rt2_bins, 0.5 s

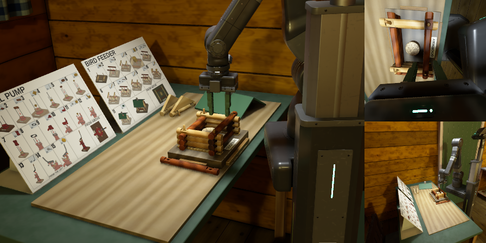R 121 272 156, 0 0 -100, -25 -97 0, 40. Base. Camera -1163 256 669, 92 10 -39, 8 -100 -6

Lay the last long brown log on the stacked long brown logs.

0 101 151 142 128 128 198 162 128 128 128
